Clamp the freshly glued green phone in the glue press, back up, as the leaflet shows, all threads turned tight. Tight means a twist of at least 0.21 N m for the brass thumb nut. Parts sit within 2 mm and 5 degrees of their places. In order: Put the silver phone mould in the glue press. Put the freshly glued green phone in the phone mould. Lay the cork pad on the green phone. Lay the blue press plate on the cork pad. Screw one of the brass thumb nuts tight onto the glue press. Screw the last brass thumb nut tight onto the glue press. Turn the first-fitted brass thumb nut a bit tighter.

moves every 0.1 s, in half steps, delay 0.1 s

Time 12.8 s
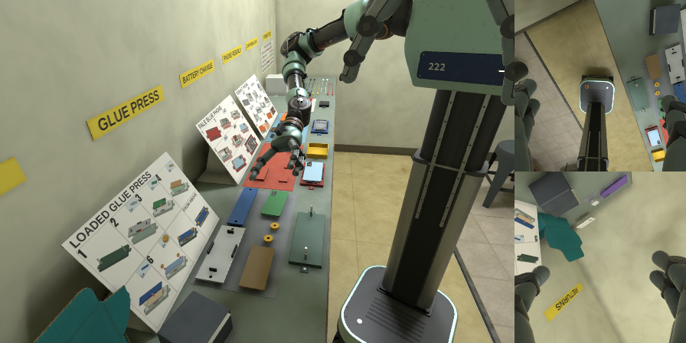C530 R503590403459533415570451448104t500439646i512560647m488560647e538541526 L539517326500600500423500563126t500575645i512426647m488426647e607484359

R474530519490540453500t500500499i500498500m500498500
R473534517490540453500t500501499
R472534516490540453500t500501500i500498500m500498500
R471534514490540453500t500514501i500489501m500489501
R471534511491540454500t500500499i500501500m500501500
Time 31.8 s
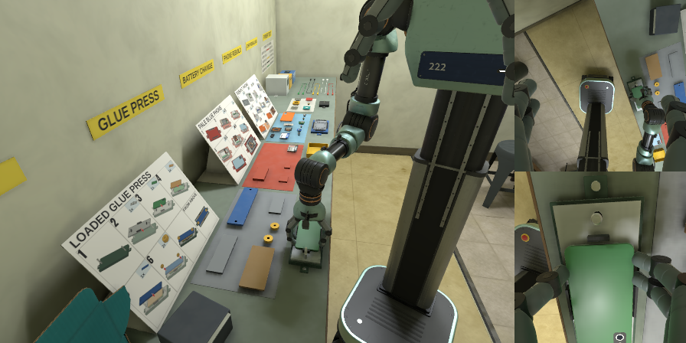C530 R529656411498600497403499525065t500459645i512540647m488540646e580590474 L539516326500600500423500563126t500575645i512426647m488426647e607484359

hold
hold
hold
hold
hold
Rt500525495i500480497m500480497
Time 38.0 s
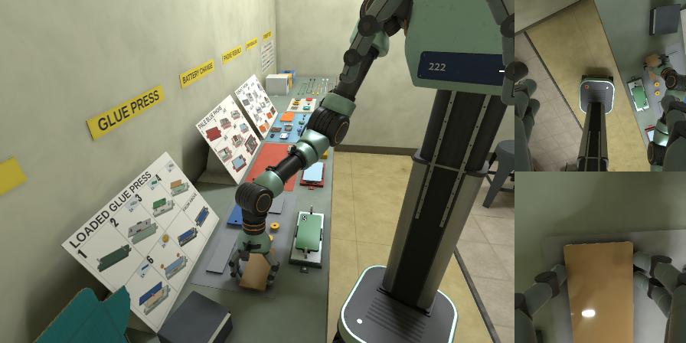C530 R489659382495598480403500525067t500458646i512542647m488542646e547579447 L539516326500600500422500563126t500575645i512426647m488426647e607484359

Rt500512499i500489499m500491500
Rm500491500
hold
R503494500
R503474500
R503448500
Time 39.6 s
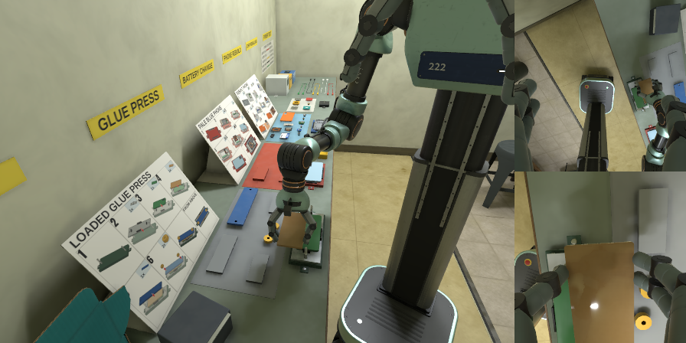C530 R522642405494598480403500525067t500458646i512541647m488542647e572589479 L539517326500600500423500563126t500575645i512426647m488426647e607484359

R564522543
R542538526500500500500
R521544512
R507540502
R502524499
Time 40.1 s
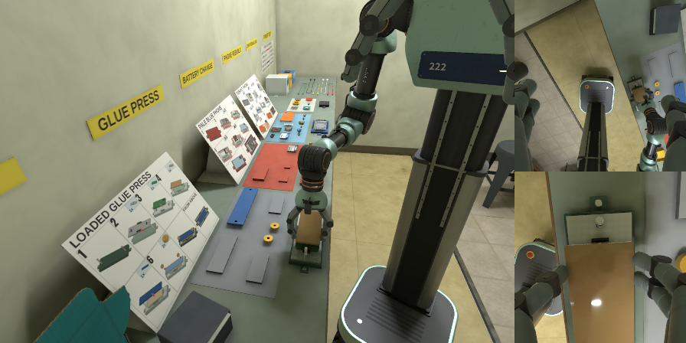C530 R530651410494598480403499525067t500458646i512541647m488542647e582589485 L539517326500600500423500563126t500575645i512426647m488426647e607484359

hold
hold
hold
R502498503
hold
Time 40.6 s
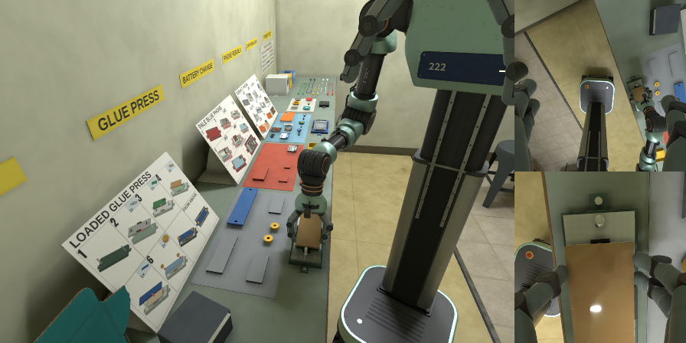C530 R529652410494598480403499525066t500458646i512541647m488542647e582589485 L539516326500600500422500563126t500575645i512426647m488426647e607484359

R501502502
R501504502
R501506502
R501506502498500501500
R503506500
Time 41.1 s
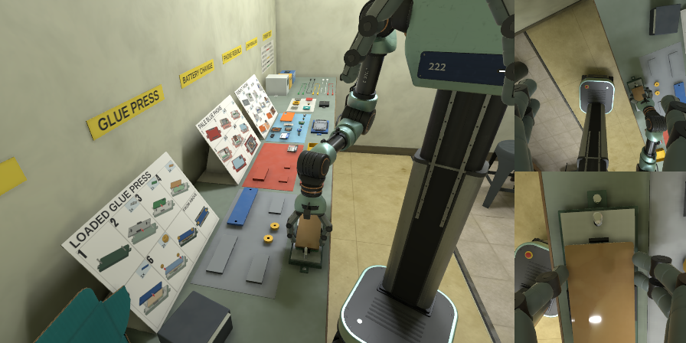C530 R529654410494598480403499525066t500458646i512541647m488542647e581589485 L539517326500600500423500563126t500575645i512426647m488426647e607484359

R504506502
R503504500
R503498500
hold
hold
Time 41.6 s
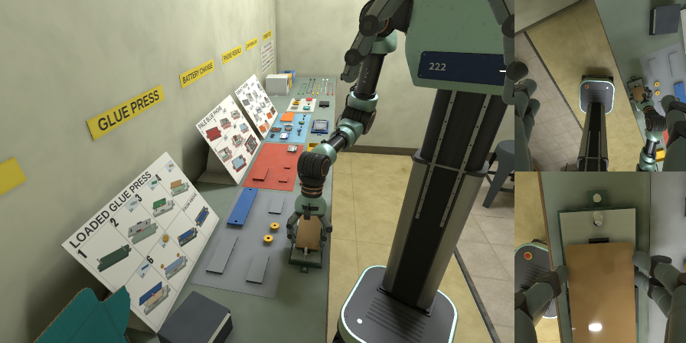C530 R529654410494598480403499525066t500458646i512541647m488542647e582589485 L539517326500600500423500563126t500575645i512426647m488426647e607484359

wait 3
Ri500490499
Rt500505500i500495500m500496500
Rt500499500i500501500m500501500
Rt500498500i500502500m500502500
Rt500497500i500503500m500503500
Rt500497500i500504500m500504500
Rt500495500i500504500m500504500
hold
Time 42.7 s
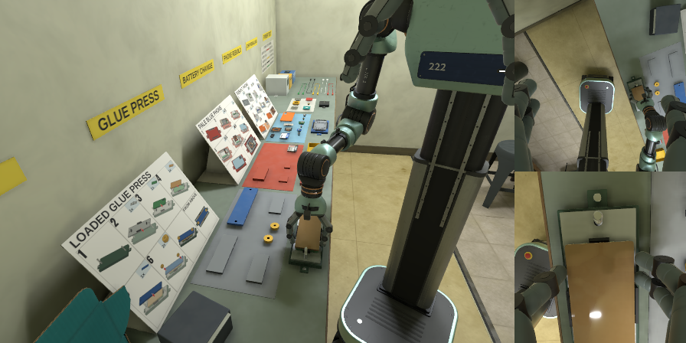C530 R529654410494598480403499525074t500454646i512545647m488546647e582589485 L539517326500600500423500563126t500575645i512426647m488426647e607484359

Rt500498500m500501500
hold
R503496500
R503480500
R501454502t500501500i500499500m500499500
R489436515502500503500t500502500
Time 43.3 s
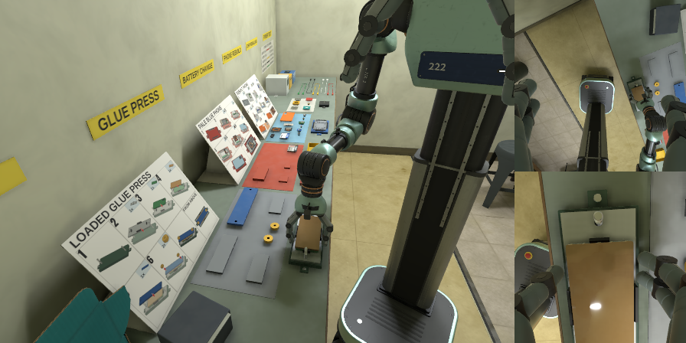C530 R529652410494598479403499525079t500452646i512547647m488547647e581588486 L539517326500600500423500563126t500575645i512426647m488426647e607484359

R470432537505500506500t500506500i500496500m500496500
R451452558506500508500t500501500i500499500m500499500
R437480576507502510500t500505500i500496500m500496500
R430502584508502511500t500500499i500499500m500499500
R428508585509502513500t500504500i500497500m500496500
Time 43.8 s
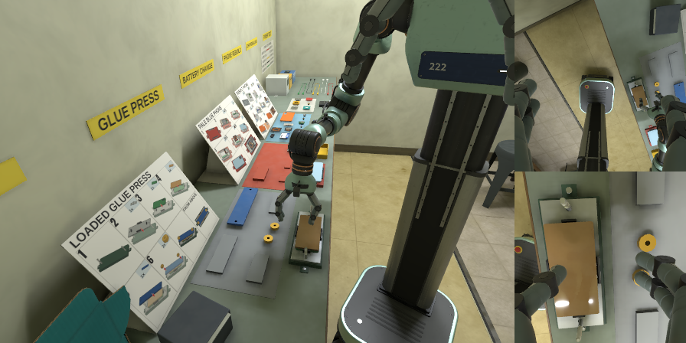C530 R515641426486598485404490526070t500457646i512544647m488544647e565580503 L539517326500600500423500563126t500575645i512426647m488426647e607484359

R429506582509502513500t500498500i500501500m500501500
R430506584509502513500i500501500m500501500
R430506581508500514500i500501500
R428506585508500514500
R428506585508502514500
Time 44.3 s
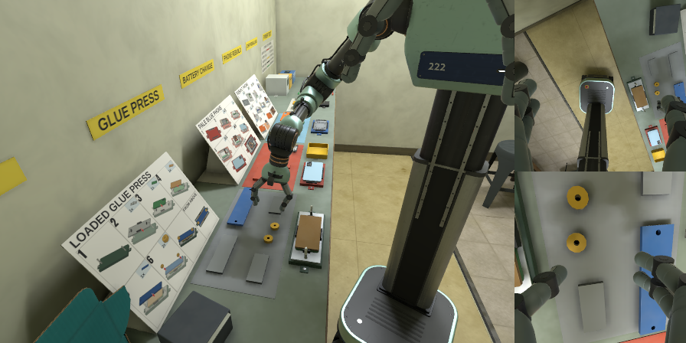C530 R498643446476597492406478525072t500455646i512544647m488544647e549563518 L539517326500600500422500563126t500575645i512426647m488426647e607484359

R430506584509502513500
R440506571508502511500
R456502552504500509500
R475500531502500506500
R492498513
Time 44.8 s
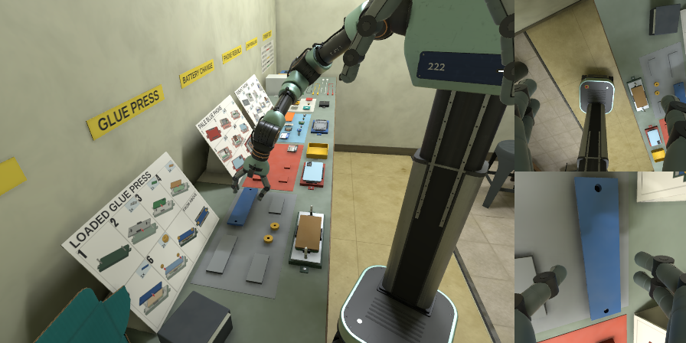C530 R482645464467594498408468525072t500455646i512544647m488544647e542552523 L539517326500600500423500563126t500575645i512426647m488426647e607484359

R501496504
hold
Rt500501500i500499500m500499500
R500504500501500494500t500502500m500498500
R497510500501500484500t500508500i500495500m500494500
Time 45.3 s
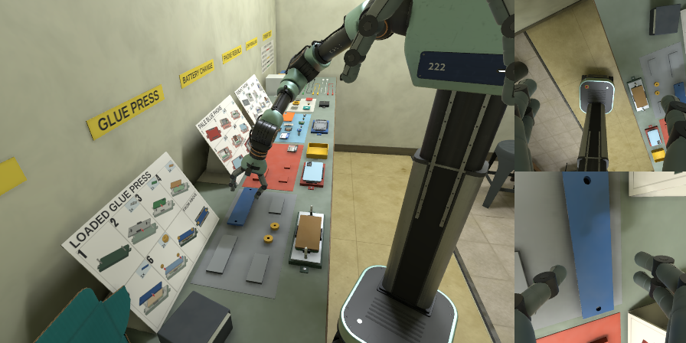C530 R481645465467594499409468525072t500455646i512544647m488544647e541552522 L539517326500600500422500563126t500575645i512426647m488426647e607484359

R493518500499500476500t500503500i500498500m500498500
R490524500498500467500t500509499i500493499m500493499
R490528500497500465500t500498500i500500499m500501500
R490530500498498470500i500501500
R494534499497498480500
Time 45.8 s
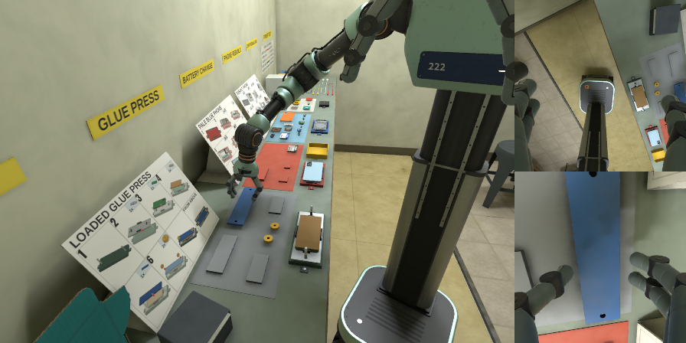C530 R478653465494600497403495525063t500460645i512540646m488540647e539561512 L539517326500600500423500563126t500575645i512426647m488426647e607484359

R500536500500500490500m500501500
R504526502500500497500
R503510500
hold
Rt500501500i500499500m500499500
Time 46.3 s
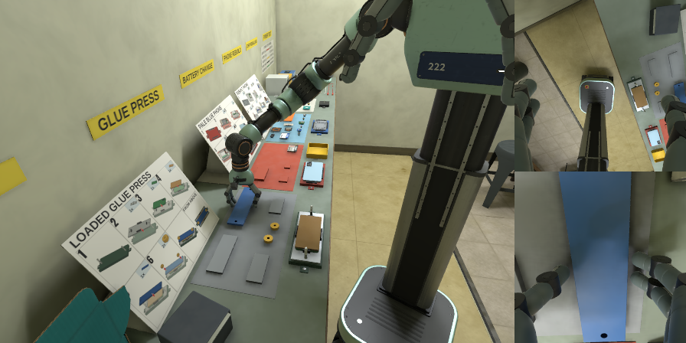C530 R478659465499600497403500524066t500458646i512541647m488541647e540566506 L539516326500600500422500563126t500575645i512426647m488426647e607484359

Rt500509500i500491500m500491500
Rt500512500i500488500m500488500
Rt500501500i500499500m500499500
Rt500505499i500497499m500497499
Rt500511497i500493498m500493498
Rt500516496i500489498m500488498
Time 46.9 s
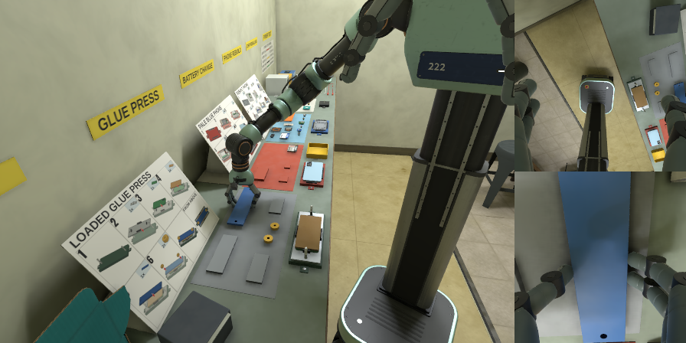C530 R478659465499600497403500524053t500465645i512535646m488535646e540566506 L539517326500600500423500563126t500575645i512426647m488426647e607484359

hold
Rt500516497i500487498m500487498
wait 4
R503494500
hold
hold
R503492500
R503470500
R504446499
R511428495
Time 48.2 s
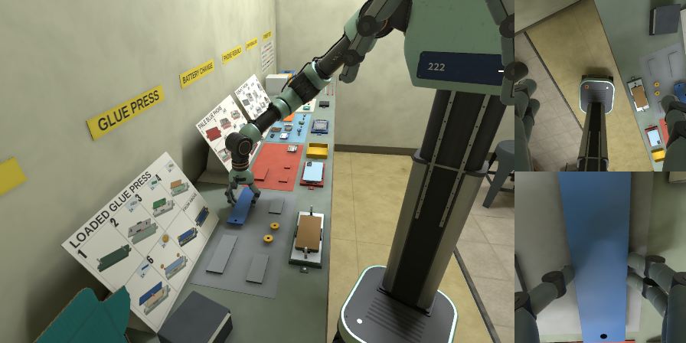C530 R478654465499600497403500524053t500465645i512535646m488535646e539562509 L539517326500600500423500563126t500575645i512426647m488426647e607484359

R524422485
R545438467
R567458449
R578478438
R583490437
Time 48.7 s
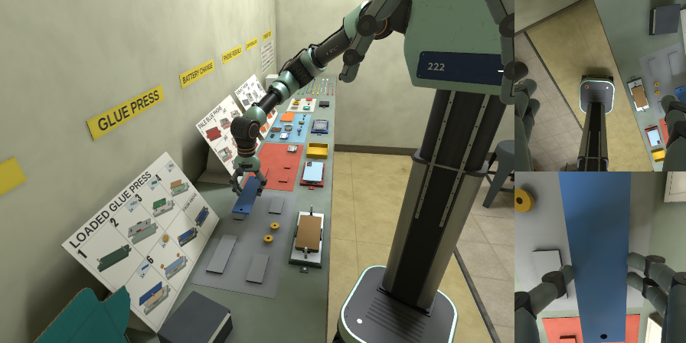C530 R488641457499600497403499524053t500465645i512535646m488535646e538555516 L539516326500600500423500563126t500575645i512426647m488426647e607484359

R585496433
R582498435
R583498434502500499500
R583498434
R585498433
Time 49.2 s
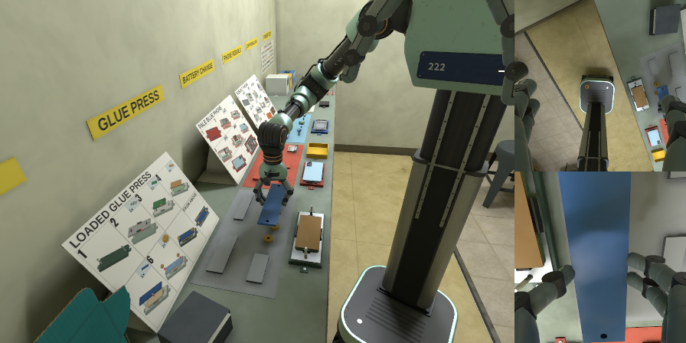C530 R512641438499600498403500524053t500465645i512535646m488535646e554574507 L539517326500600500423500563126t500575645i512426647m488426647e607484359

R585498433
R582498435
R573502441
R552514459
R529524479
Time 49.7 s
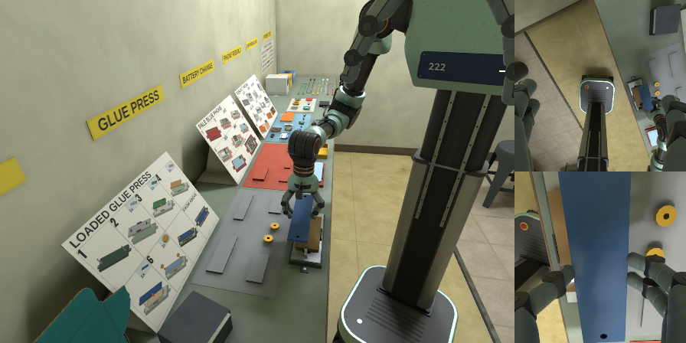C530 R530643422499600498403500524053t500465645i512535646m488534646e577588488 L539517325500600500422500563126t500575645i512426647m488426647e607484359

R512518496
R503504500
hold
R503496500
hold
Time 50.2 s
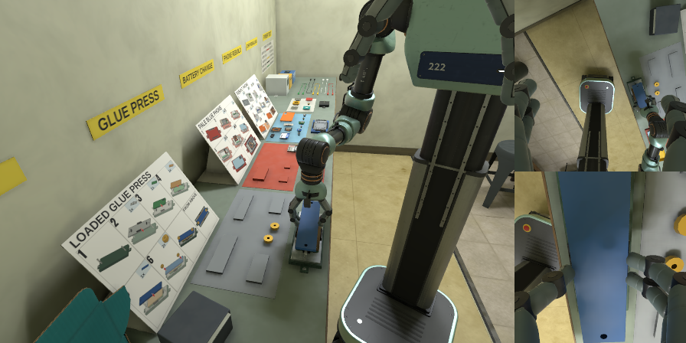C530 R531646421499600498403500524053t500465645i512535646m488534646e579588487 L539517326500600500423500563126t500575645i512426647m488426647e607484359

hold
hold
R503498500
hold
hold
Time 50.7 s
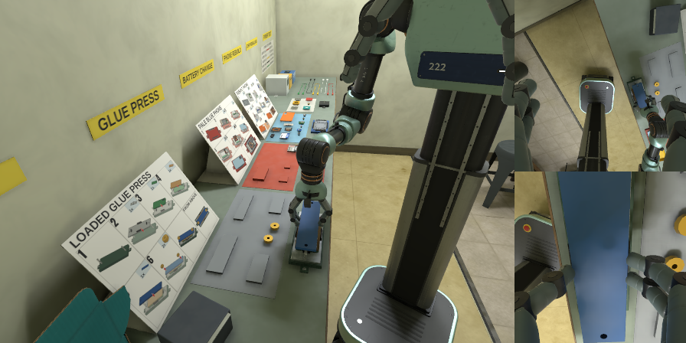C530 R532646421499600498403500524053t500465645i512535646m488534646e580588487 L539517326500600500423500563126t500575645i512426647m488426647e607484359

hold
R504498499
R503504500
R503506500
R503506500
R503506500
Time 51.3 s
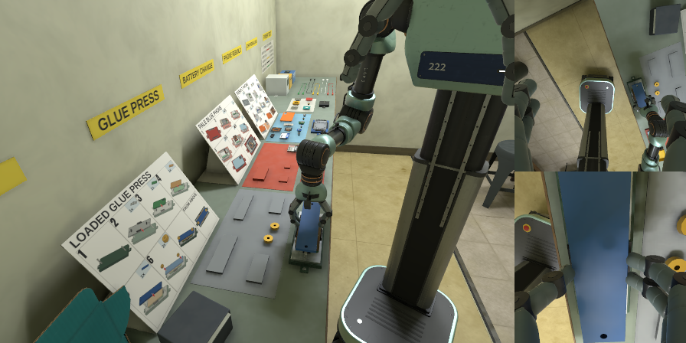C530 R532648421499600498403500524053t500465645i512535646m488534646e580588486 L539517326500600500423500563126t500575645i512426647m488426647e607484359

R503508500
R503508500
R503506500
R501506502
R501506502
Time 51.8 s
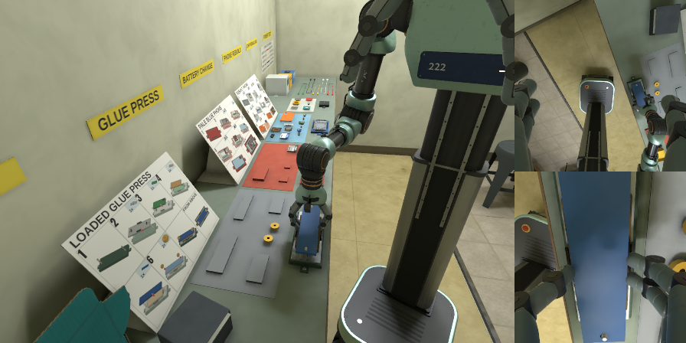C530 R532650421499600498403500524053t500465645i512535646m488534646e580588486 L539517326500600500422500563126t500575645i512426647m488426647e607484359

R503506500
R503506500
R503504500
R503502500
hold
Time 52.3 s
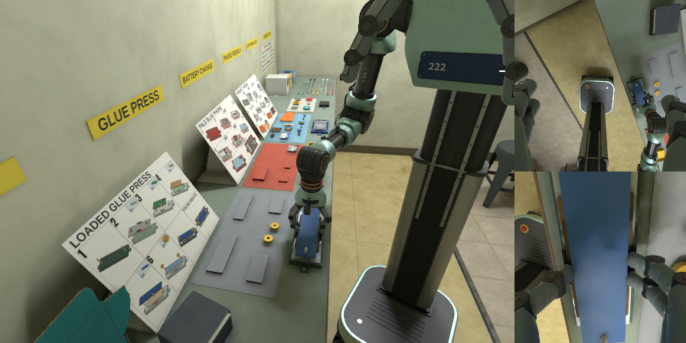C530 R532652421499600498403499524053t500465645i512534646m488534646e581588486 L539516326500600500422500563126t500575645i512426647m488426647e607484359

hold
hold
R501496502500500500500
hold
hold
hold
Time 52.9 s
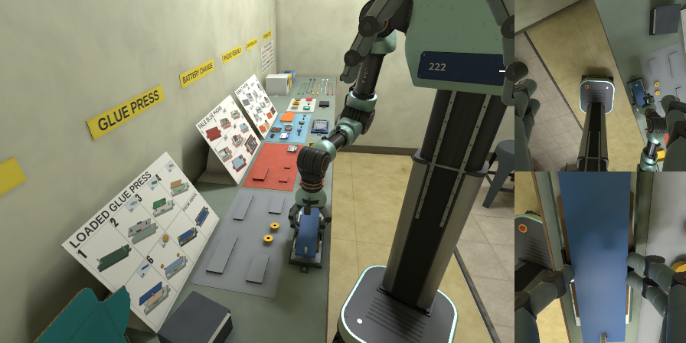C530 R531652421498600498403499524053t500465645i512534646m488534646e581589486 L539517326500600500423500563126t500575645i512426647m488426647e607484359

hold
R504498499t500512498i500492499m500492499
R504500499t500503500i500498500m500498500
R504500499499500498500t500499500i500501500m500501500
Rt500498500i500502500m500502500
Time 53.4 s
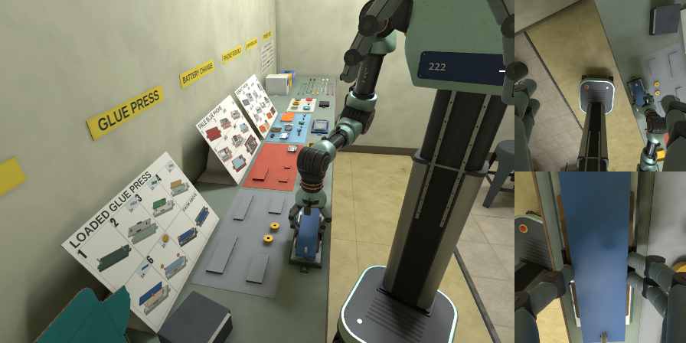C530 R532652421499600498403500524056t500463646i512536647m488536646e581588486 L539516326500600500422500563126t500575645i512426647m488426647e607484359

Rt500497500i500503500m500503500
Rt500496500i500504500m500504500
Rt500496500i500504500m500506500
Rm500506500
Rm500503500
Rm500500501
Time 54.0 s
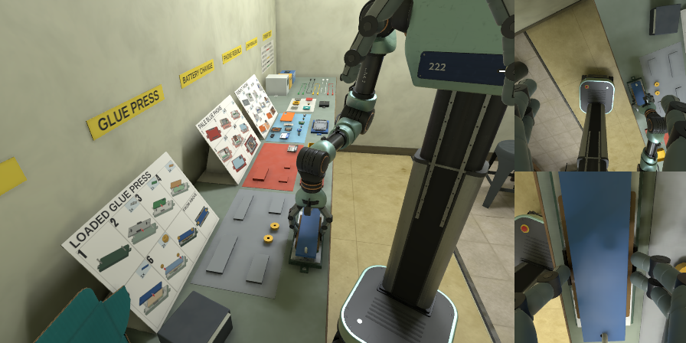C530 R532653421499600498403500524066t500458646i512540647m488542646e581588486 L539517326500600500423500563126t500575645i512426647m488426647e607484359

Rm500499500
Rm500499500
R501492502501496502500
R501470502500480503500
R502450499499458506500t500505500i500495500m500495500
R496442501502434509500t500503500i500498500m500498500
R486446501502416513500t500505500i500496500m500496500
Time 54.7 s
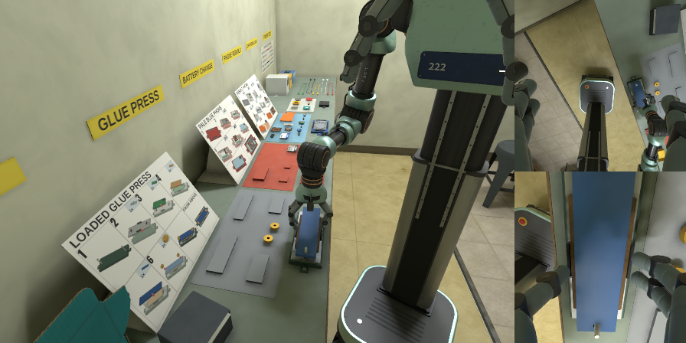C530 R531644421496600497400496496061t500461646i512538647m488539647e581588487 L539517326500600500423500563126t500575645i512426647m488426647e607484359

R473470500503410515500t500504500i500496500m500496500
R466494500505408514500t500505500i500495500m500495500
R461504501508406514500t500505500i500495500m500495500
R461506501506408515500i500495500m500495500
R461508501509408516500t500506498i500495499m500495499
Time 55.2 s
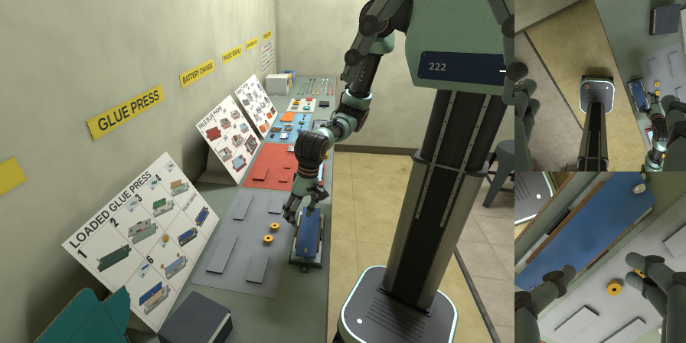C530 R523641421487599495431488429050t500467646i512533647m488533647e575587490 L539517326500600500423500563126t500575645i512426647m488426647e607484359

R461508501510406517500t500501500i500498500m500498500
R461506501513408518500
R464506502513410518500
R461506501514410519500
R461506501514412519500
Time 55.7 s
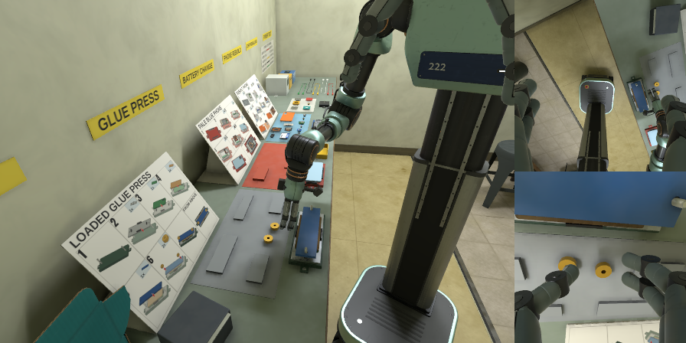C530 R511644421477597490516494402046t500468646i512530647m488531647e570585492 L539517326500600500423500563126t500575645i512426647m488426647e607484359

R462506503517410520500
R467506502516416518500
R473504500512434516500
R483502500507454510500
R493500500504476505500
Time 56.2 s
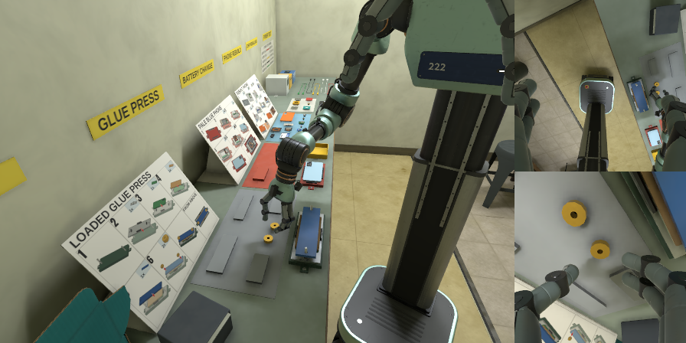C530 R502646421472595485572510432046t500468646i512530647m488531647e565584495 L539517326500600500423500563126t500575645i512426647m488426647e607484359

hold
hold
Rt500501500i500499500m500499500
R502504499504500492500t500502500i500498500
R496514498510500483500t500507498i500495499m500495499
R491522494514500475500t500502500i500498500m500498500
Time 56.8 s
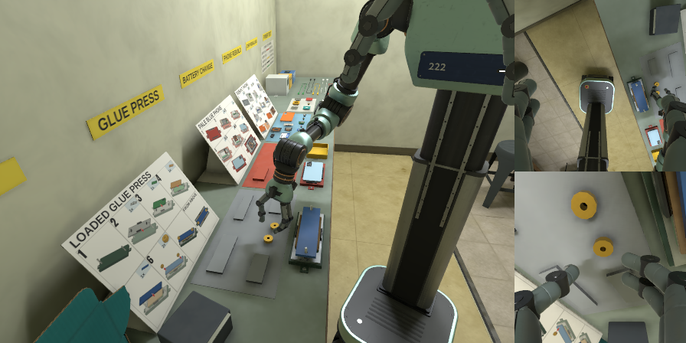C530 R501648421477597487575509435041t500471645i512528646m488529646e562584492 L539516326500600500422500563126t500575645i512426647m488426647e607484359

R490528493516502471500t500506499i500495499m500495499
R491532494517502473500t500499501i500500501m500500501
R495532496515500477500
R499534498508500484500
R502532499i500501500
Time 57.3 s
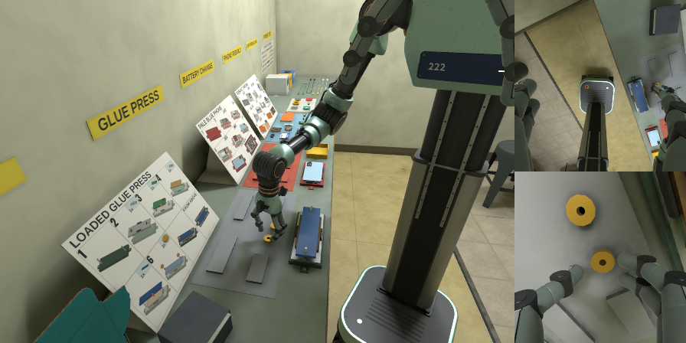C530 R499657420500600499576500435038t500472646i512527647m488528647e554585477 L539517325500600500422500563126t500575645i512426647m488426647e607484359

R503520500502500499500t500499500
hold
hold
Rt500505500i500495500m500495500
Rt500512500i500487500m500487500
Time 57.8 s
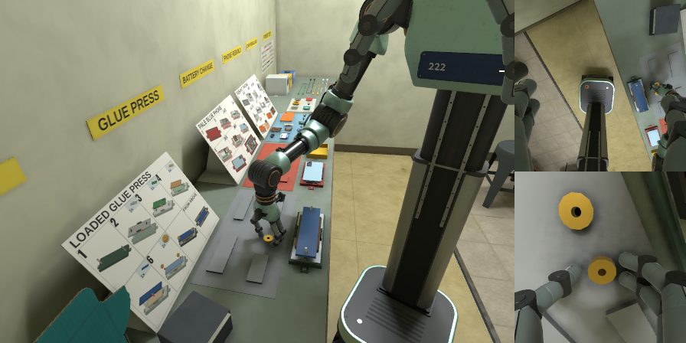C530 R499660420500600500576500435038t500472646i512527647m488527647e554585475 L539516326500600500423500563126t500575645i512426647m488426647e607484359

Rt500510500i500491500m500491500
Rt500505499i500496499m500495499
Rt500508496i500494497m500494497
Rt500512495i500491496m500491496
Ri500491497
